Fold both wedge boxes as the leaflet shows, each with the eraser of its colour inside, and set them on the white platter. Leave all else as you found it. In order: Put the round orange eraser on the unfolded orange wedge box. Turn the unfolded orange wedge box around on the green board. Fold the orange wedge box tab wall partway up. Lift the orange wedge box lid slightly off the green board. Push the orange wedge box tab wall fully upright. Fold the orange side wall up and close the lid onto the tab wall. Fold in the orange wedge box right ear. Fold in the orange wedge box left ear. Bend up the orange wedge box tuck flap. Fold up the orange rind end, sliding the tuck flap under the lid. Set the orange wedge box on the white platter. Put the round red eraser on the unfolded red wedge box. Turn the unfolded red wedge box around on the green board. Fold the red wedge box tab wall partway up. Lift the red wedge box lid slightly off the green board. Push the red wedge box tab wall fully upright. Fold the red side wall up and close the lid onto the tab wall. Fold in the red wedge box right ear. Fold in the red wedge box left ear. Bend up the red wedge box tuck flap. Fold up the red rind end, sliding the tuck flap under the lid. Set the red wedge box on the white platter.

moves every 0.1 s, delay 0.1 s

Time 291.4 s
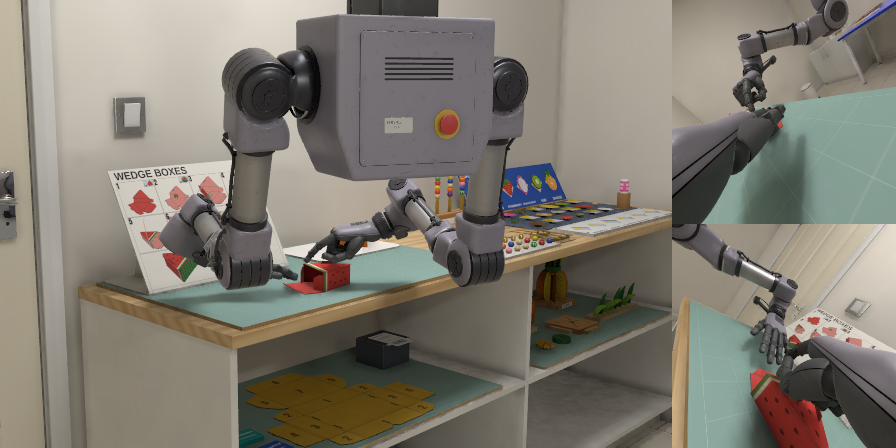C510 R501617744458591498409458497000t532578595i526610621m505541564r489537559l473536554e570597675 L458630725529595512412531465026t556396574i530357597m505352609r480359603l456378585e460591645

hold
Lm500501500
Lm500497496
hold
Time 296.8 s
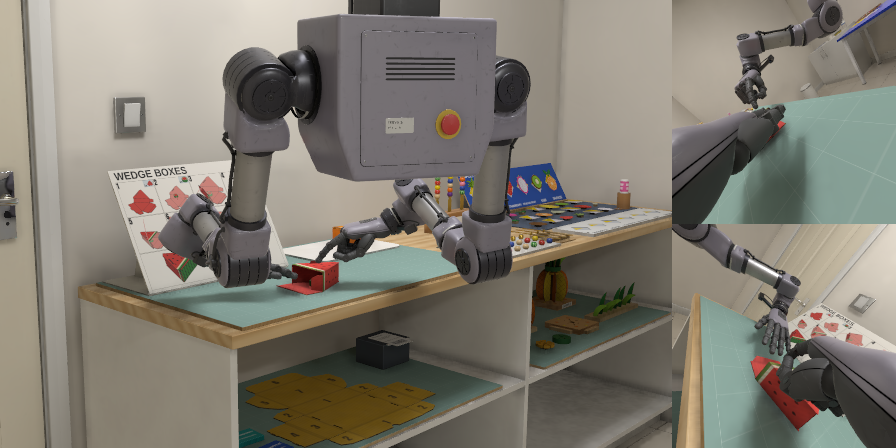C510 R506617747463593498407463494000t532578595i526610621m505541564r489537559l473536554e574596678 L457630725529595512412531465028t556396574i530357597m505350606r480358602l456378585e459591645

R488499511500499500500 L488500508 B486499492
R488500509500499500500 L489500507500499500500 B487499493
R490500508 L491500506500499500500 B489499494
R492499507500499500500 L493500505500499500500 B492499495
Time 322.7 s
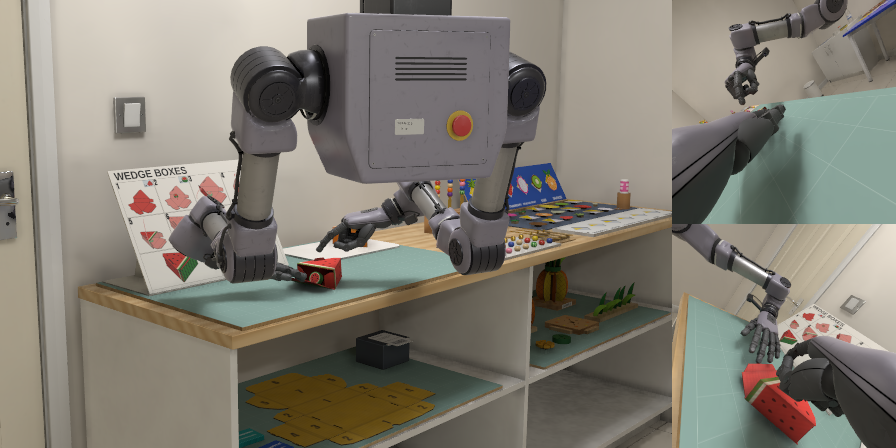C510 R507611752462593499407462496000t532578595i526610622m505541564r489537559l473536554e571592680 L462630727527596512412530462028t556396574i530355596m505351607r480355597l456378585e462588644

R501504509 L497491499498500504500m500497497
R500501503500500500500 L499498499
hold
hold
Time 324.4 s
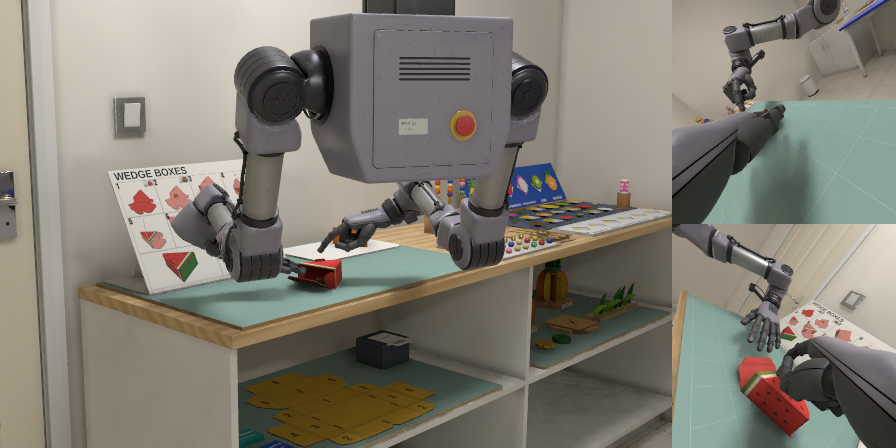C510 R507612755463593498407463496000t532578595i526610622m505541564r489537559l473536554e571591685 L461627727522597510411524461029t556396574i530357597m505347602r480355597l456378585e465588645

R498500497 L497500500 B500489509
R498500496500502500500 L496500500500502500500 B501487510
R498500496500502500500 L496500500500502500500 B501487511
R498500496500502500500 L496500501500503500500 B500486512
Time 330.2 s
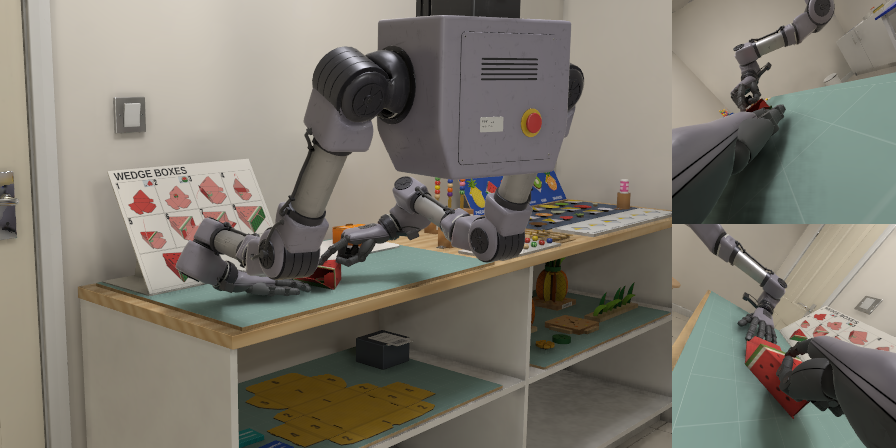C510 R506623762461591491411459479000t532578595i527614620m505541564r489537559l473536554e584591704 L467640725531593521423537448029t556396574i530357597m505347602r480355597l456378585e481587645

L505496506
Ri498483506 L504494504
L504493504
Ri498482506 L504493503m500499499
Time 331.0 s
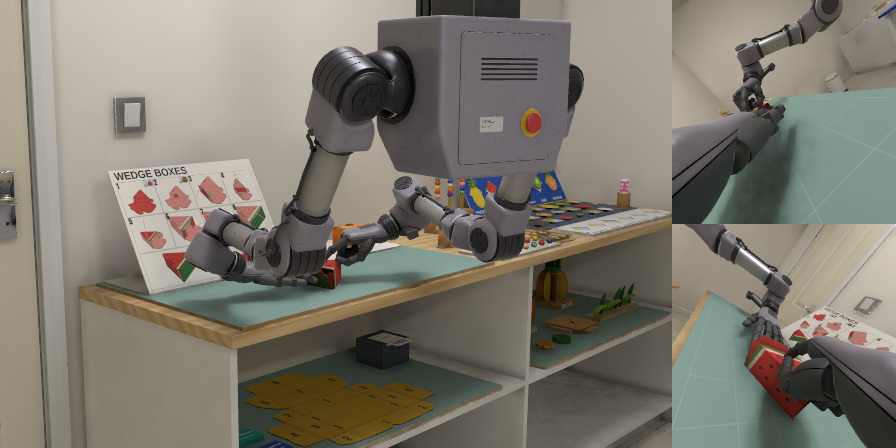C510 R506622762460591491411459479000t532578595i527613620m505541564r489537559l473536554e584591704 L471635730531593521423537448028t556396574i530357597m505348603r480356598l456378585e484587648

Lm500498498
Ri498480505 Lm500497497
hold
Ri498479505
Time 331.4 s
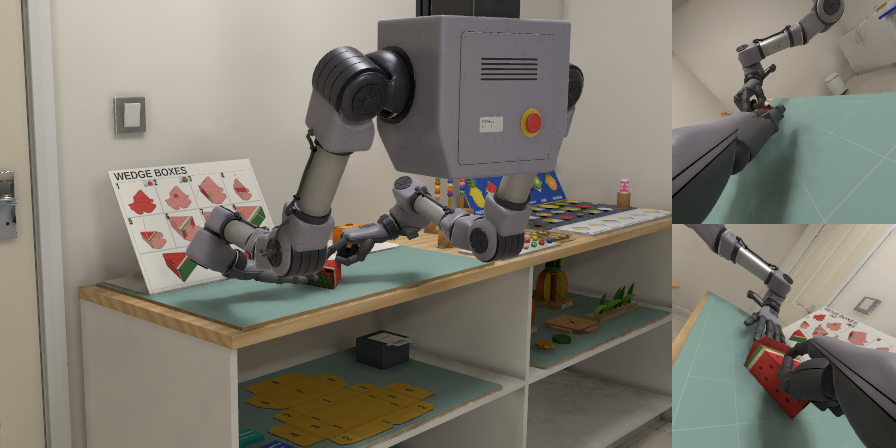C510 R506622762460591491411459479000t532578595i527612621m505541564r489537559l473536554e584591704 L471634730531593521423537448029t556396574i530357597m505348603r480355598l456378585e484587648

Ri498479505
L501500499
Ri498479505
L502500498
Lm500497497
Ri498479505
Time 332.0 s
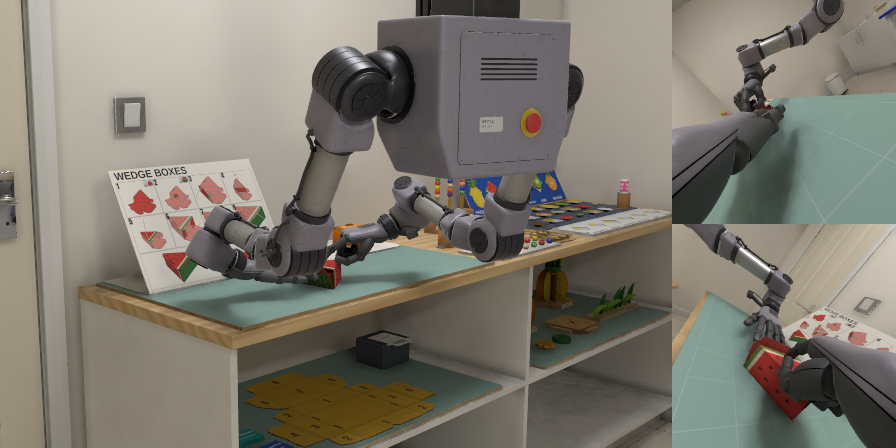C510 R506622762460591491411459479000t532578595i527611621m505541564r489537559l473536554e584591704 L471634730531593521423537448029t556396574i530357597m505347602r480355598l456378585e484587648

hold
Lm500498497
Ri498478506 L501500500m500499498
L501498501501500500500m500498497
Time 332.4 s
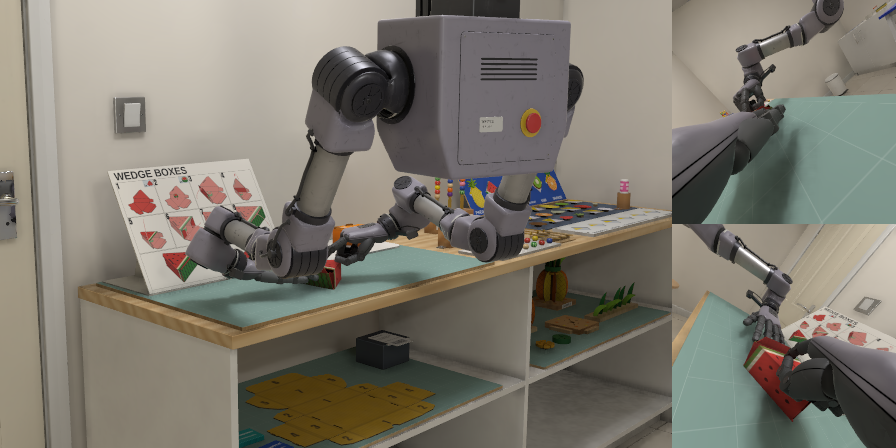C510 R506622762460591491411459479000t532578595i527611621m505541564r489537559l473536554e584591704 L471634730531593521423537448030t556396574i530357597m505346601r480355598l456378585e485587648

L500496502502499501500m500499498
L500495503505498503500m500499499
L500496504507497506500
Ri498478505 L500497506510496508500m500499499
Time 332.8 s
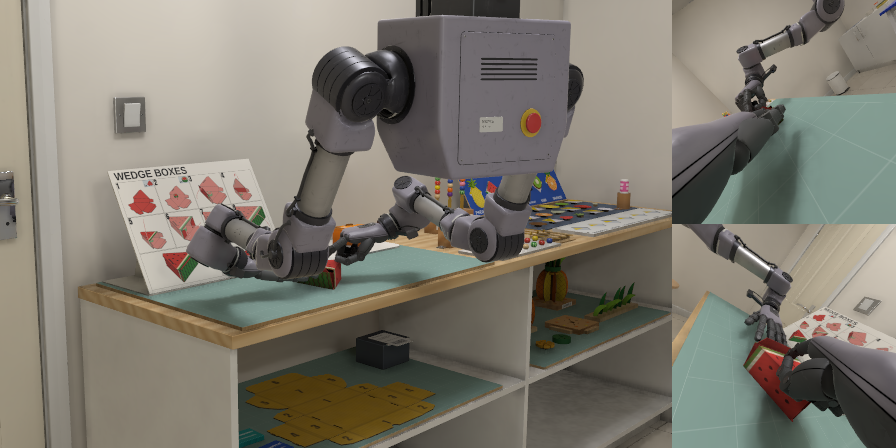C510 R506622762460591490411459479000t532578595i527611621m505541564r489537559l473536554e584591704 L471633731527593526423537449029t556396574i530357597m505347602r480355598l456378585e486588646

L500496507513495509500
L498495506514494509500
Ri498478505 L497494504514494509500
L497494503512496507500
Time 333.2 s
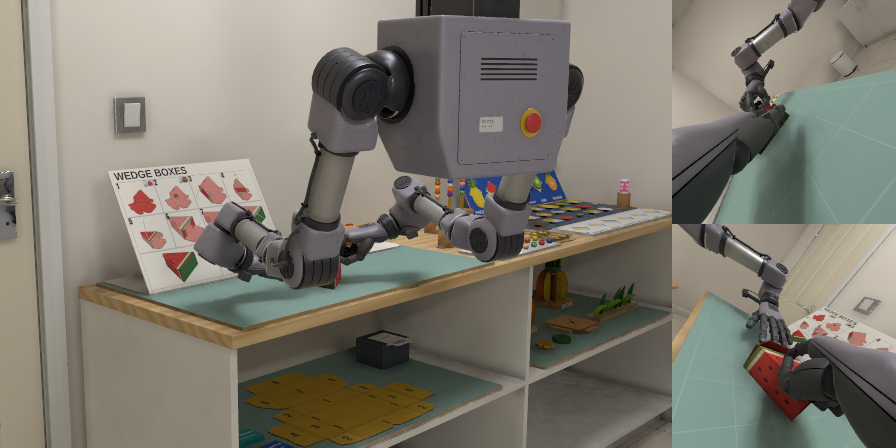C510 R505622762460591490411459479000t532578595i526610621m505541564r489537559l473536554e584591704 L469631735514590541422536449030t556396574i530357597m505346601r480355598l456378585e491591642

L498495502509497505500
L500494501505498503500
L501493501502499502500m500501500
L504496503m500501501
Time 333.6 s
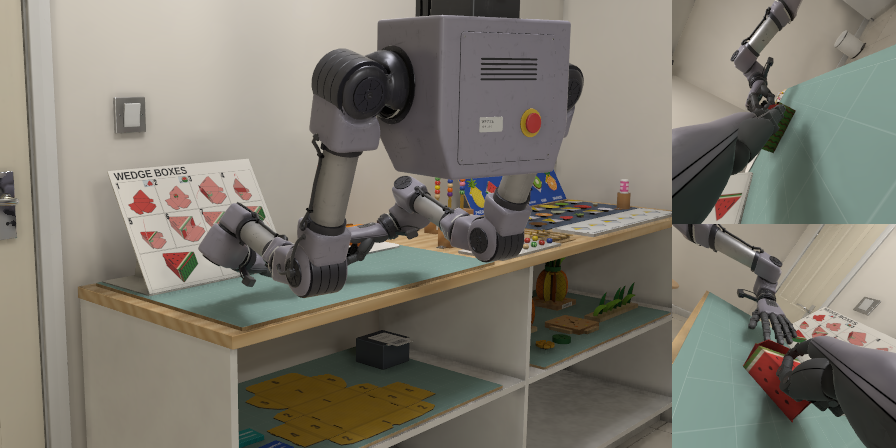C510 R505622762460591490411459479000t532578595i526610621m505541564r489537559l473536554e584591704 L468628736505584554421536450030t556396574i530357597m505346601r480355598l456378585e494593638

L506501505500500500500
L506506505499501498500
L504509502497502496500
L502510500494503493500
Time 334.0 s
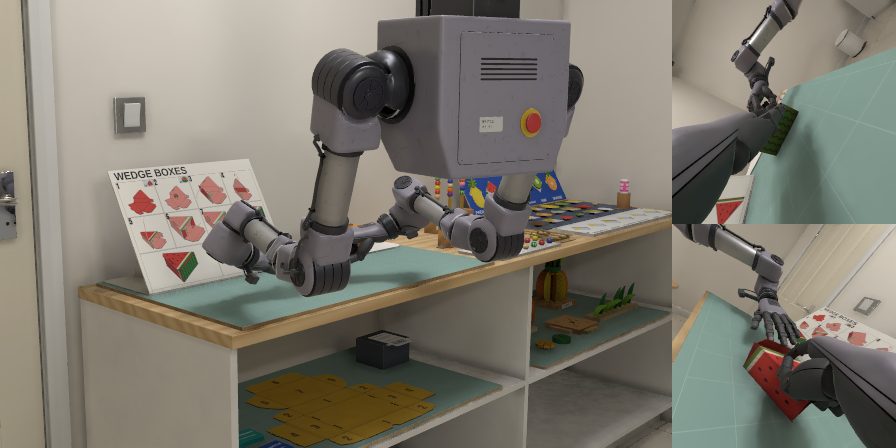C510 R506622762460591491411459479000t532578595i526610621m505541564r489537559l473536554e584591704 L469628738505584554421537451030t556396574i530356596m505346601r480355598l456378585e495593639

L502512499491504491500m500501502
L502513499490506489500i500501502
Ri498479504 L502514498490507488500m500504505
L501514497490507488500m500506508
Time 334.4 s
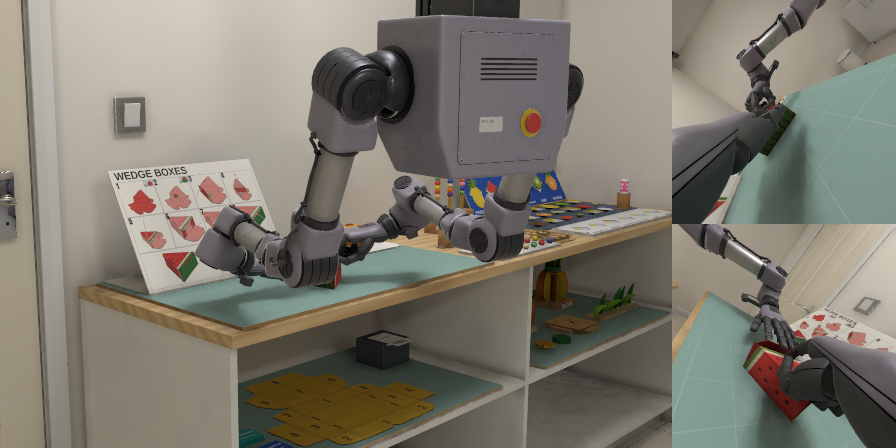C510 R505622762460591491411459479000t532578595i526610621m505541564r489537559l473536554e584591704 L470631739520587545423543452032t556396574i530356596m505342596r480354596l456378585e488589644

L501513497490506490500m500507509
L502510498492504494500i500502502m500508509
Ri498478505 Lm500508509r500503504
Lm500507507r500503504
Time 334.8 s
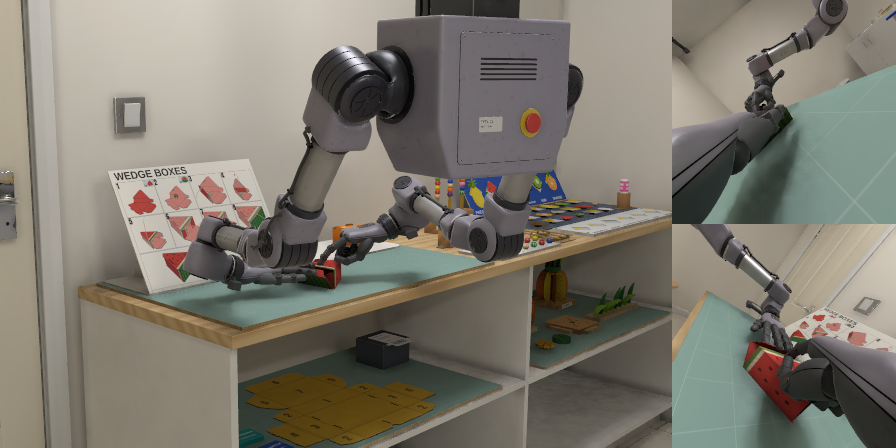C510 R505622762460591491411459479000t532578595i526609621m505541564r489537559l473536554e584591704 L471635738538586534426550455030t556396574i530358598m505344599r480353595l456378585e480583652

Li500500499m500506506r500503503
Li500499499r500501501
Li500499498m500504505r500501501
Ri498478505 Li500499499m500504504
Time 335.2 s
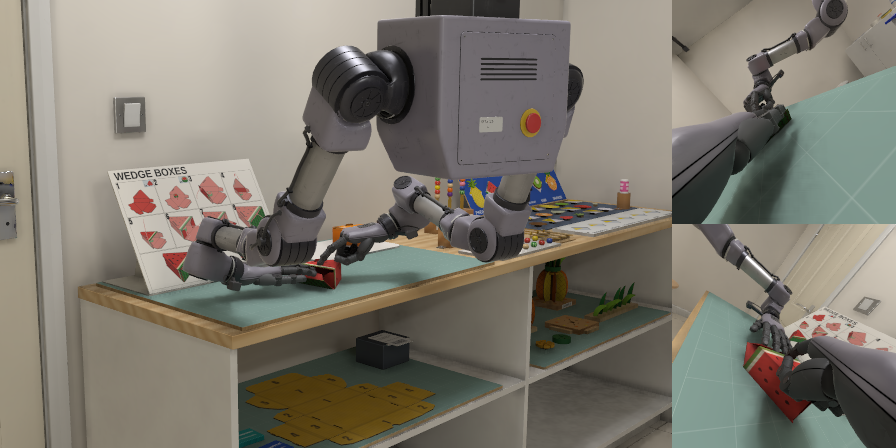C510 R505622762460591491411459479000t532578595i526610621m505541564r489537559l473536554e584591704 L471635737538586533426550454028t556396574i530358598m505349604r480356599l456378585e480583652

Lm500503503r500500499
Lm500501501r500499499
Lm500501501
L500498499498500502500m500501501r500499499
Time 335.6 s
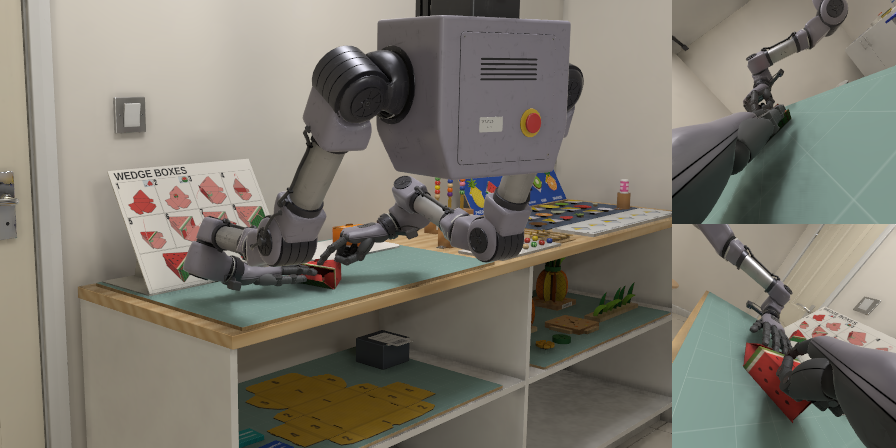C510 R505622762460591491411459479000t532578595i526610621m505541564r489537559l473536554e584591704 L471635737538587532426550454028t556396574i530356596m505350605r480356598l456378585e480583652

L498493498495501503500m500501501
L496487496493501504500i500501501m500499500
Ri498478506 L494482494492502505500m500499499
L493485488493501505500m500498498
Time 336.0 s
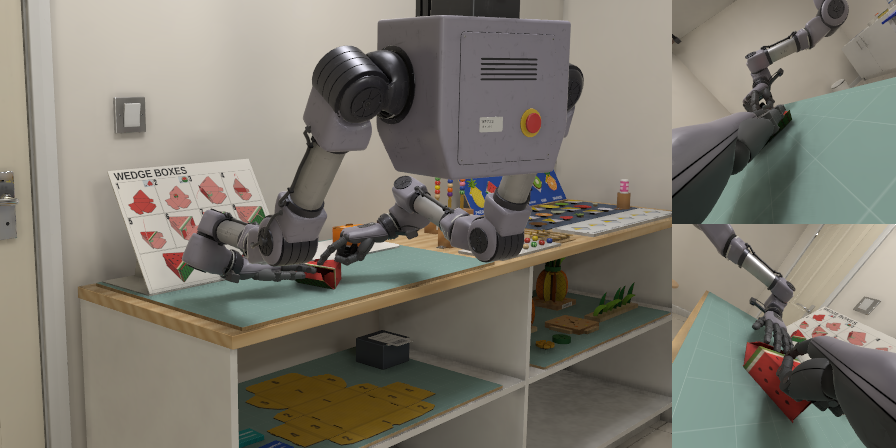C510 R505622762460591491411459479000t532578595i526610621m505541564r489537559l473536554e584591704 L470632737535589527424545452028t556396574i530357597m505349605r480355597l456378585e480583653

Ri498479506 L493492480495499503500m500498498
L493501474m500498498
Ri498479505 L493507472499498500500
L493513477
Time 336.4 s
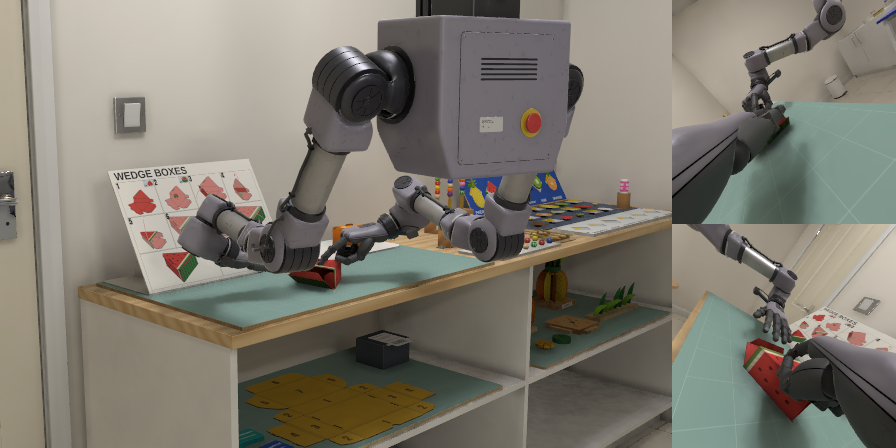C510 R506622762460591491411459479000t532578595i526610622m505541564r489537559l473536554e584591704 L466629728531593521422537449029t556396574i530357597m505347602r480355597l456378585e481587645

L495519483500499500500
Ri498480505 L498521492
L501521497
L502516500
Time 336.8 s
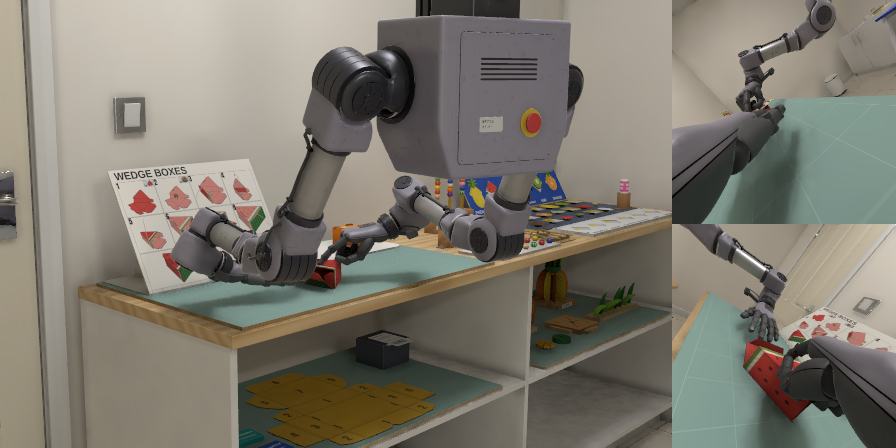C510 R506622762460591491411459479000t532578595i526610622m505541564r489537559l473536554e584591704 L464635723531593521423537448029t556396574i530357597m505346602r480355597l456378585e480588642

hold
Ri498481504
hold
hold
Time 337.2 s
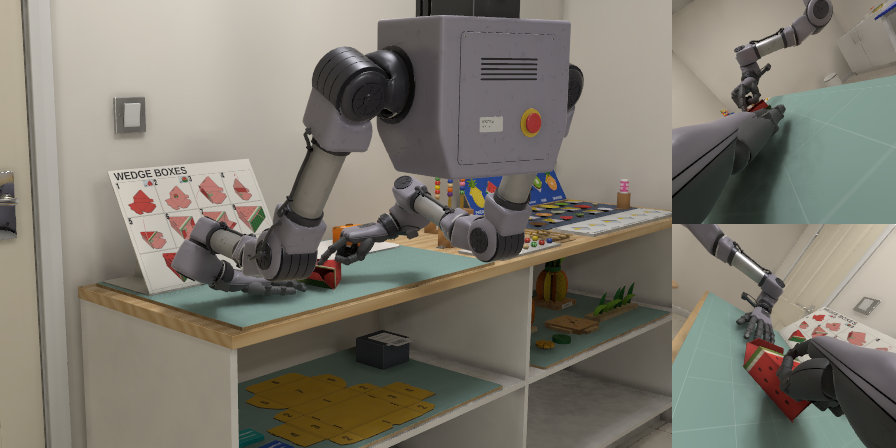C510 R506622762460591491411459479000t532578595i526610621m505541564r489537559l473536554e584591704 L465639723531593521423537448029t556396574i530357597m505346602r480355597l456378585e480587643

hold
hold
Ri498480505 L501501498
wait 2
L500501499
hold
R503509498
R502505498
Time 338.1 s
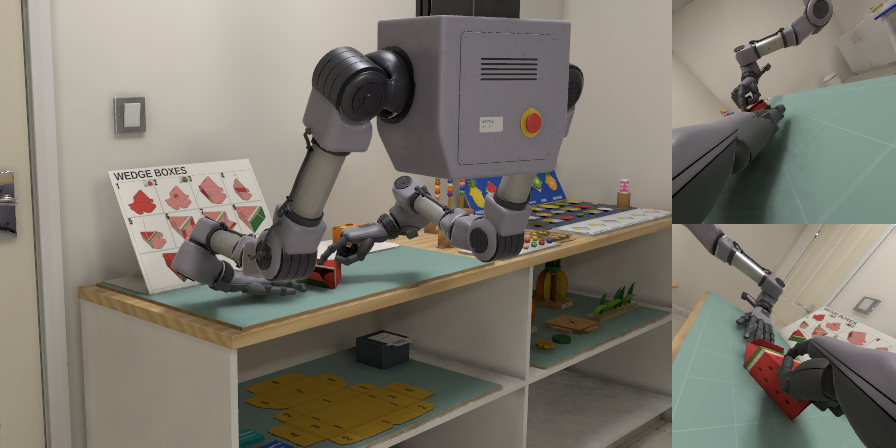C510 R506622762460591491411459479000t532578595i526610621m505541564r489537559l473536554e584591704 L465639723531593521423537448029t556396574i530357597m505346602r480355597l456378585e480587643

R502501498
R501496499
R501493500
R499491502501500496500i499485503
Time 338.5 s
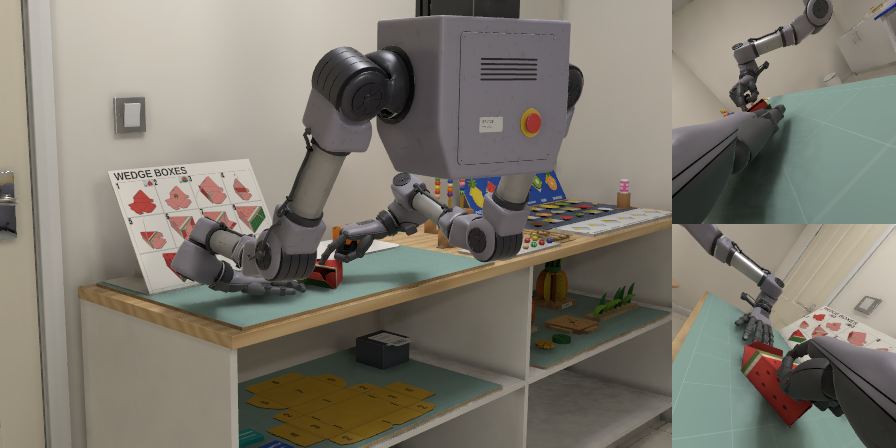C510 R505620762462592491411461479000t532578595i526601624m505541564r489537559l473536554e583591704 L465639723531593521423537448029t556396574i530357597m505346602r480355597l456378585e480587643

R497489502i499489502
R497492501i500495501
Ri501509498
Ri502515497
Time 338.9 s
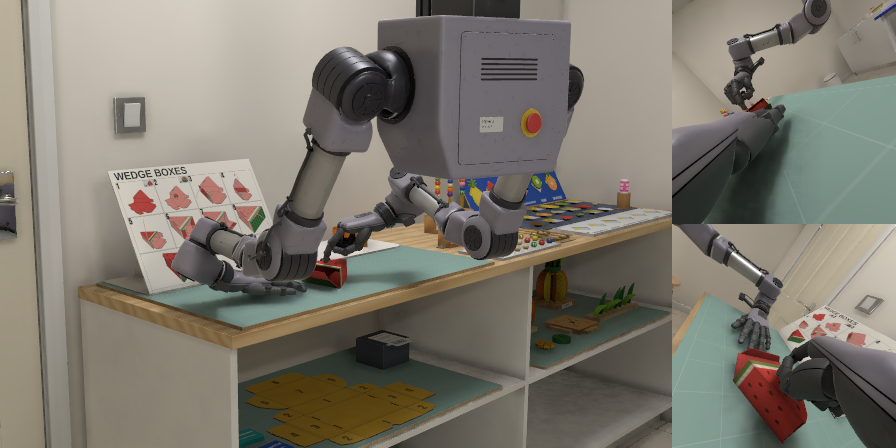C510 R505617763464593492409463479000t532578595i524590626m505541564r489537559l473536554e581590705 L465639723531593521423537448029t556396574i530357597m505346602r480355597l456378585e480587643

Ri502515497
Ri501511497
R498501501500500502500i501507497
R497503501499499506500
